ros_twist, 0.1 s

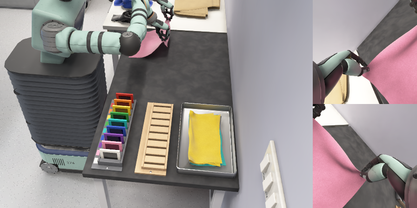R 526 30 102, 0 1 -100, 100 -1 0, 0, tips 14 41 102, 14 52 104, 6 37 53. L 534 225 105, 0 0 -100, -100 1 0, 0, tips 14 -44 102, 14 -56 105, 6 -38 53. Base. Camera 621 -1311 973, -7 71 -70, 100 9 0

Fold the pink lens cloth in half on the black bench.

right_twist: {linear: {x: -0.015, y: 0.004, z: 0.108}, angular: {x: 0.01, y: -0.01, z: -0.07}}
right_gripper: {position: 0.000}
right_thumb: {thumb_x: 0.000, thumb_y: 0.000, thumb_z: 0.000}
right_index: {index_x: 0.000, index_y: 0.000, index_z: 0.000}
right_middle: {middle_x: 0.000, middle_y: 0.000, middle_z: 0.000}
left_twist: {linear: {x: -0.021, y: 0.004, z: 0.108}, angular: {x: 0.00, y: 0.00, z: -0.03}}
left_gripper: {position: 0.000}
left_thumb: {thumb_x: 0.000, thumb_y: 0.000, thumb_z: 0.000}
left_index: {index_x: 0.000, index_y: 0.000, index_z: 0.000}
left_middle: {middle_x: 0.000, middle_y: 0.000, middle_z: 0.000}
cmd_vel: {linear: {x: 0.000, y: 0.000}, angular: {z: 0.00}}
